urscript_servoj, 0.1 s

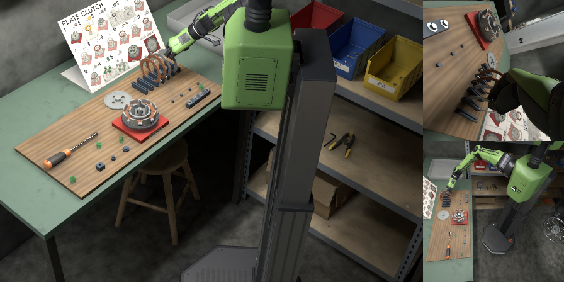R joints -42 71 67 26 17, 315 -629 964, 38 -44 -81, 74 68 -2, 0, tips 15 41 123, 23 52 124, 7 53 125, -10 41 57. Torso joints 893. Base. Camera 166 1281 2317, -1 -73 -69, -100 -2 4
servoj([-0.7397, 1.2409, 1.1665, 0.4602, 0.2991])
rq_move(255)
set_thumb([0.015, 0.041, 0.123])
set_index([0.023, 0.052, 0.124])
set_middle([0.007, 0.053, 0.125])
set_ring([-0.010, 0.041, 0.057])
set_torso([0.893])
set_base([0.000, 0.000, 0.0000])

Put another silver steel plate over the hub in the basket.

servoj([-0.7350, 1.2386, 1.1455, 0.5068, 0.2660])
set_thumb([0.017, 0.059, 0.116])
set_index([0.022, 0.045, 0.122])
set_middle([0.006, 0.042, 0.119])
set_ring([-0.010, 0.042, 0.056])
set_base([0.000, 0.000, -0.0003])
